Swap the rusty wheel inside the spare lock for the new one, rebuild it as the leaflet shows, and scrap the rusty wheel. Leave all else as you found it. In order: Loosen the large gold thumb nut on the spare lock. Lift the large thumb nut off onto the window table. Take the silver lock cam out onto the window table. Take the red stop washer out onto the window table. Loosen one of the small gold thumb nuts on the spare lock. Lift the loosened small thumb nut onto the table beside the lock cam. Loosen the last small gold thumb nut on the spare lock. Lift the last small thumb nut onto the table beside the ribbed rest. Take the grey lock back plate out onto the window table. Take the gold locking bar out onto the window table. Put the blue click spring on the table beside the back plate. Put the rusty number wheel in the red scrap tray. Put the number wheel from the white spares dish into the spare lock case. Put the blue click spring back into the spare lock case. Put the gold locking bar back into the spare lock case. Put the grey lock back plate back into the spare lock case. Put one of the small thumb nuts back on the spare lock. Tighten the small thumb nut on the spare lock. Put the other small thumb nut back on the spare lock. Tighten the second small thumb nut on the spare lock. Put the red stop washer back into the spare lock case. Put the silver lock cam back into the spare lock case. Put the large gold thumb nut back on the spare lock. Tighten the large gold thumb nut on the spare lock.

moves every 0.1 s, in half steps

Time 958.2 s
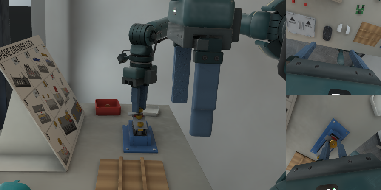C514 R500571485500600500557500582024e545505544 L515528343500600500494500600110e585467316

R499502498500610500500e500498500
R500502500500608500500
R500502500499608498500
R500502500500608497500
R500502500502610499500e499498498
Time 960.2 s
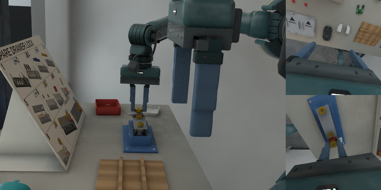C514 R500571485500600500401500510024e545504544 L515528343500600500494500600110e584467316

R500502500500564500500 Le501506502
R500502500500522500500
hold
hold
R500502500500500500510
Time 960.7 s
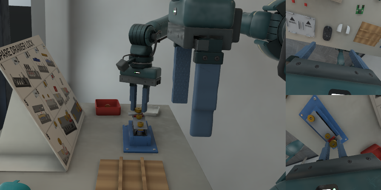C514 R500571485500600500408500538024e545503544 L515528343500600500494500600110e585467316

R500502500500500500506
hold
hold
R500498500499492498500
R498500501500454500500
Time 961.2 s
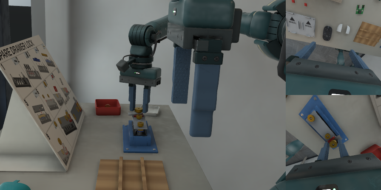C514 R500571485500600500407500536030e545503544 L515528343500600500494500600110e585467316

R498500501500414500500
R500500500500396500500
R500500500498392501500
R500500500498390501500
R502500499500390500500
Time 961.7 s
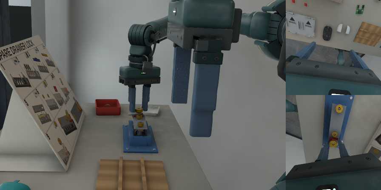C514 R500571485500600500415500447030e545504544 L515528343500600500494500600110e585467316

R500500497500392500500
R499500498498392501500e501498502
R500500500498390501500
R501500502498390501500
R500500500500392500500
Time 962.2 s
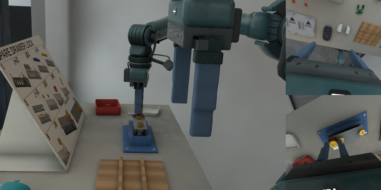C514 R500571485500600499502499400030e545505544 L515528343500600500494500600110e585467316

R500500500501392502500e499496498
R500500500498390501500
R500500500498392501500
R500500500498392501500
R500500500500390500500
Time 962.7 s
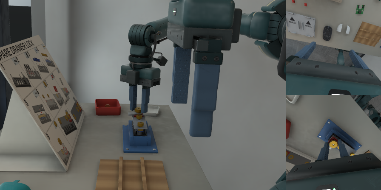C514 R500571485500600500581500441030e545505544 L515528343500600500494500600110e585467316

R500500500500392500500e500498500
R500500500498390501500
R500500500498390501500
R500500500500392500500e500498500
R500500500500392500500
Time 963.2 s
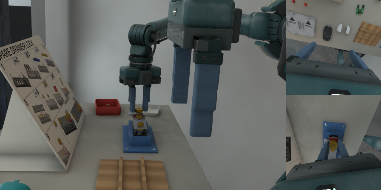C514 R500571485500600500588500548030e545505544 L515528343500600500494500600110e585467316

R500500500500390500500
R500500500498392501500
R500500500498392501500e501498502
R500500500500392500500
R500500500500392500500
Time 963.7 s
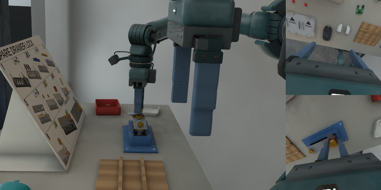C514 R500571485500600500504500600030e545505544 L515528343500600500494500600110e585467316

R500502500498392501500
R500500500498398501500e500496500 Le501500502
R500500500500436500500
hold
R500500500500496500500
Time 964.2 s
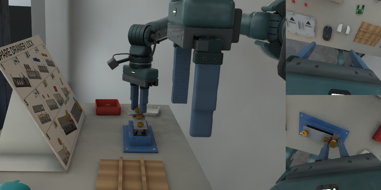C514 R500571485500600500439500579030e545505544 L515528343500600500494500600110e585467316

hold
hold
R500500500500502500470
hold
hold
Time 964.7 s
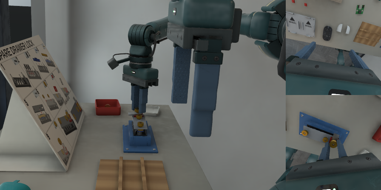C514 R500571485500600500439500579023e545505544 L515528343500600500494500600110e585467316

hold
R500500500500508500500
R500500500500546500500
R500500500502586499500
R500500500502604499500
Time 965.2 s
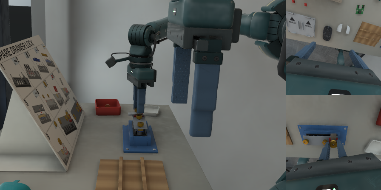C514 R500571485500600500468500595023e545505544 L515528343500600500494500600110e585467316

R500500500500608500500e501498502
R500500500500608500500
R500500500502610499500
R500500500502608499500e500498500
R500500500500608500500
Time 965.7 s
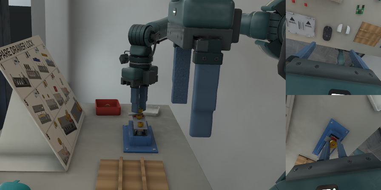C514 R500571485500600500565500576022e545505544 L515528343500600500494500600110e585466316

R500500500500610500500
R500500500502608499500e500498500
R500500500502608499500
R500500500500610500500
R500500500500610500500e500498500
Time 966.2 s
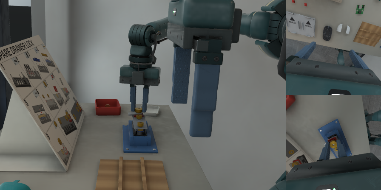C514 R500571485500600500596500474022e545505544 L515528343500600500494500600110e585467316

R500500500502610499500 Le500506500
R499500498502608499500e500496500
R500500500500608500500
R500500500500608500500
R500500500500610500500e500498500
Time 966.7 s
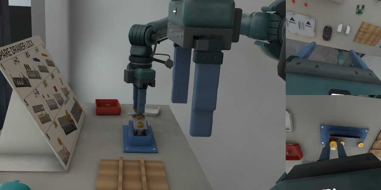C514 R500571485500600500528500404022e545505544 L515528343500600500494500600110e585467316

R500500500499610498500
R500500500499610498500
R498500501500608500500e500498500
R498500501502608499500
R498500501502610499500
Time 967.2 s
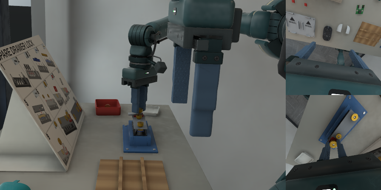C514 R500572485500600500432500427022e545504544 L515528343500600500494500600110e585466316

R500500500500610500500e500496497
R500500500500608500500 Le501506502
R500500500502608499500
R500500500502608499500
R500500500500602500500
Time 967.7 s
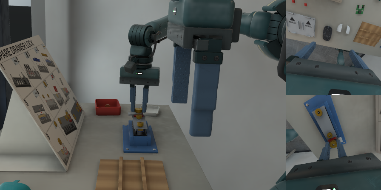C514 R500572485500600500402500520022e545503544 L515528343500600500494500600110e585467316

R500500500500564500500
hold
R500500500499504498500
hold
hold
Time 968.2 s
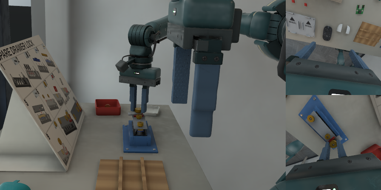C514 R500572485500600500408500538022e545503544 L515528343500600500494500600110e585467316

R500500500500500500510
R500500500500500500508
hold
hold
R500500500500492500500
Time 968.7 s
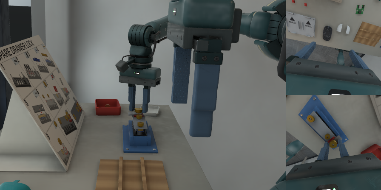C514 R500572485500600500407500538030e545503544 L515528343500600500494500600110e585467316

R500500500500454500500
R500500500498414501500
R500500500498396501500
R500500500500392500500
R500500500500390500500
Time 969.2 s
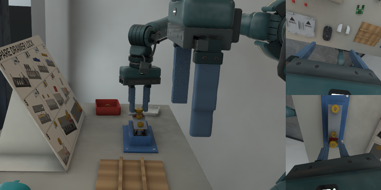C514 R500572485500600500410500456030e545504544 L515528343500600500494500600110e585467316

R500500500500390500500e500496500
R500500500498392501500
R500500500498392501500
R500502500500390500500
R500500500500390500500
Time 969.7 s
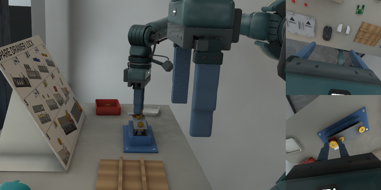C514 R500572485500600500482500402030e545505544 L515528343500600500494500600110e585467316

R500500500498392501500e501498502
R500500500498392501500
R500500500498392501500
R500500500500392500500
R500500500500392500500e500498500
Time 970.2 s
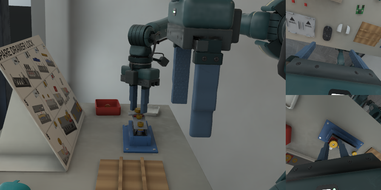C514 R500572485500600500581500441030e545505544 L515528343500600500494500600110e585467316

R500500500498390501500
R500500500498390501500
R500500500500392500500e501498502
R500500500500392500500
R500500500498390501500
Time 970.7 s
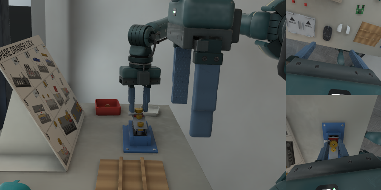C514 R500572485500600500592500539030e545505544 L515528343500600500494500600110e585467316

R500500500498390501500
R500500500500392500500e500496500
R500500500500392500500
R500500500498392501500
R500500500498392501500
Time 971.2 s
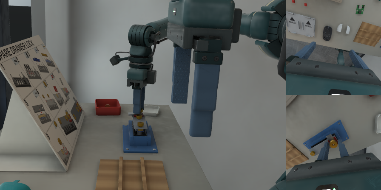C514 R500572485500600499514501599030e545505544 L515528343500600500494500600110e585467316

R500500500500390500500e499496498
R500500500500390500500
R500500500498398501500
R500500500500438500500
R500500500500478500500
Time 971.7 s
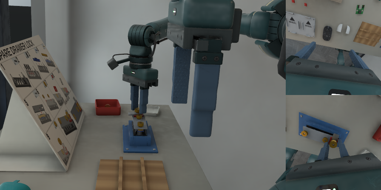C514 R500572485500600500439500579030e545505544 L515528343500600500494500600110e585467316

hold
hold
R500500500500500500470
hold
hold
hold
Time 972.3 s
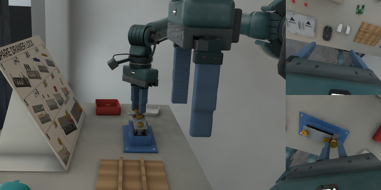C514 R500572485500600500439500579024e545505544 L515528343500600500494500600110e585467316

R500500500500508500500
R500500500500546500500
R500500500502586499500e499496498 Le501500502
R500500500502604499500
R500500500502610499500
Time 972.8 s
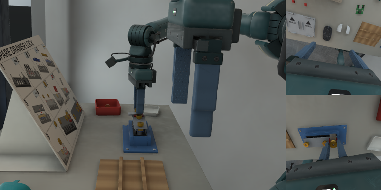C514 R500572485500600500488500599023e545505544 L515528343500600500494500600110e585467316

R500500500500610500500
R500500500503610500500e500496500
R500500500502608499500
R499500498502608499500
R500500500502608499500
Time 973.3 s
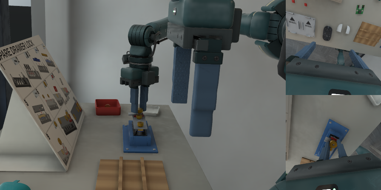C514 R500572485500600500579500562023e545505544 L515528343500600500494500600110e585467316

R500500500500610500500e501496502
R500500500500610500500 Le500508497
R500500500502610499500e500498500
R500500500502608499500
R500500500500608500500
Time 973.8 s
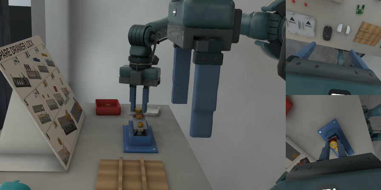C514 R500572485500600500593500464023e545505544 L515528343500600500494500600110e585467316

R500500500500608500500e501498502
R500500500500608500500
R500500500502610499500
R500500500499610498500e500498500
R500500500499610498500
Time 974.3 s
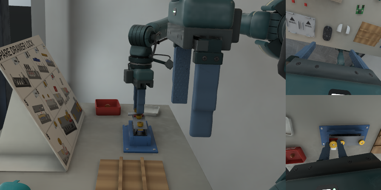C514 R500572485500600500517500401023e545505544 L515528343500600500494500600110e584467315

R500500500500608500500
R500500500502608499500e500496497
R500500500499610498500
R498500501500610500500
R497500500500608500500
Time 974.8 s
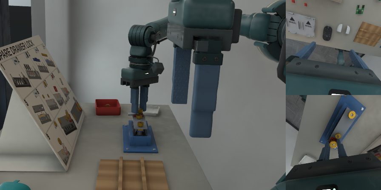C514 R500572485500600500425500434023e545504544 L515528343500600500494500600110e585468316

R500500500500610500500
R500500500500610500500e500494500
R500500500500608500500
R500500500502602499500
R500500500502564499500
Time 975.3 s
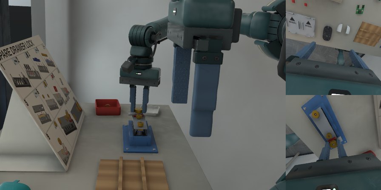C514 R500572485500600500404500529023e545504544 L515528343500600500494500600110e585468316

hold
hold
hold
R500500500500500500510
R500500500500500500506
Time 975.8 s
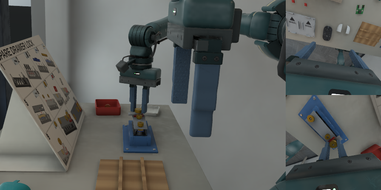C514 R500572485500600500408500538028e545504544 L515528343500600500494500600110e585468316

hold
hold
R500500500499476498500
R500500500500432500500
R500500500498402501500
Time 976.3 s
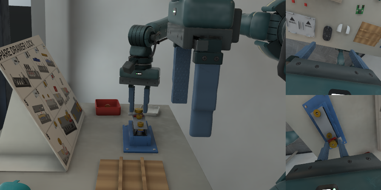C514 R500572485500600500401500515029e545505544 L515528343500600500494500600110e585468316

R500500500498392501500e501498502
R500500500500392500500
R500500500500392500500
R500502500500390500500
R500500500498392501500e501498502
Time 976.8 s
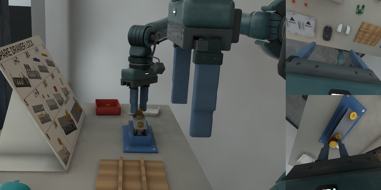C514 R500572485500600500444500417029e545505544 L515528343500600500494500600110e584467315

R500500500498392501500
R500500500498390501500
R500500500500390500500
R500498500500392500500e502496499
R500500500498392501500 Le503506503
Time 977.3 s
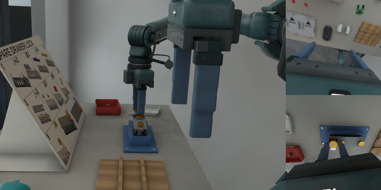C514 R500572485500600500542500409029e545505544 L515529343500600500494500600110e585468316

R500498500498390501500
R500498500498392501500
R500502500500392500500
R500500500500392500500
R500500500498390501500
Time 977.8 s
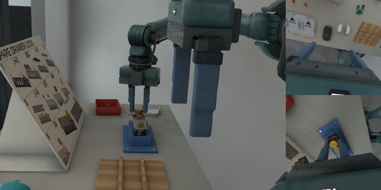C514 R500572485500600500599500489029e545505544 L515528343500600500494500600110e585467316

R500500500498390501500e503500503
R500502500500392500500
R500500500500392500500
R500500500498390501500e501498502
R500500500498392501500
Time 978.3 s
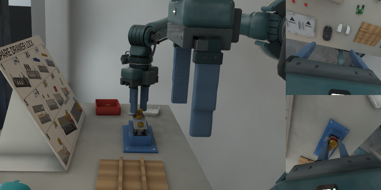C514 R500572485500600500561500580029e545505544 L515528343500600500494500600110e585467316

R500500500500392500500
R500500500500392500500
R500500500498390501500e500496500 Le501500502
R500500500498390501500
R500500500500392500500
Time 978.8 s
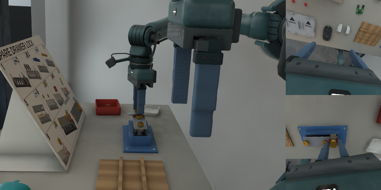C514 R500572485500600500463500593029e545505544 L515528343500600500494500600110e585467316

R500500500500416500500
R500500500500460500500
R500500500500490500500
hold
hold
R500500500500500500471
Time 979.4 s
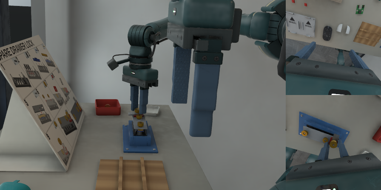C514 R500572485500600500439500579029e545505544 L515528343500600500494500600110e585467316

hold
hold
hold
R500500500500526500500
R500500500500570500500
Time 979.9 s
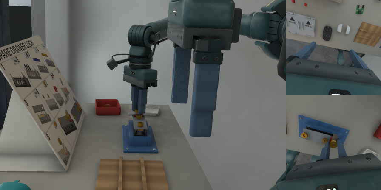C514 R500572485500600500451500587024e545506544 L515528343500600500494500600110e585467316

R500500500500598500500e500494500 Le500502500
R500500500502606499500
R500500500502608499500
R500500500502610499500
R500500500502610499500
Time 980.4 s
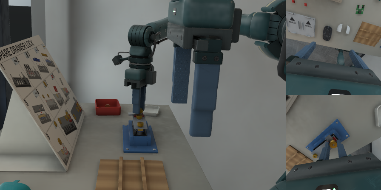C514 R500572485500600499548500588024e545505544 L515528343500600500494500600110e585467316

R500500500502608499500e500498500
R500500500503608500500
R500500500503610500500
R500500500500610500500e501498502
R500500500500608500500
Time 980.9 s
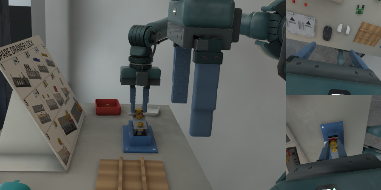C514 R500572485500600500600500504024e545505544 L515528343500600500494500600110e585467316

R499500498500608500500
R499500498500610500500e500498500
R499500498500610500500
R500500500499608498500
R500500500499608498500e503500503
